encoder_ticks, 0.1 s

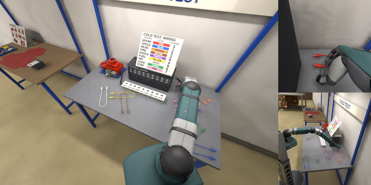R joints 38 78 55 2 45, 697 -456 37, 47 17 -86, 30 -95 -2, 17, tips 17 25 106, 17 69 108, 6 43 74. Torso joints 747. Base. Head -15 49. Camera 15 153 856, 64 -17 -75, -26 -97 0
2482,2934,2671,2070,2558,17,17,25,106,17,69,108,6,43,74,747,0,0,2048,1879,2605

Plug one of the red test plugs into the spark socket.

2481,2940,2660,2075,2559,17,17,24,106,17,69,108,6,43,74,747,0,0,2048,1879,2605
